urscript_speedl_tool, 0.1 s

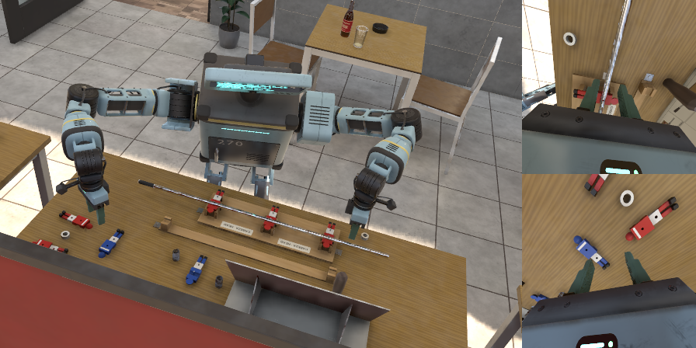R -373 1173 1122, 2 100 0, -63 1 77, 56. L 432 1159 1125, -1 100 0, -29 0 -96, 34. Base. Camera 1274, 8 65 76, 99 -12 0

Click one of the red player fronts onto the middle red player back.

speedl(in_tool([0.242, 0.008, 0.030, 0.01, -0.01, 1.51]), a=5) # right
rq_move(126) # right
speedl(in_tool([0.000, 0.000, 0.000, 0.00, 0.00, 0.00]), a=5) # left
rq_move(177) # left
set_base([0.000, 0.000, 0.00])
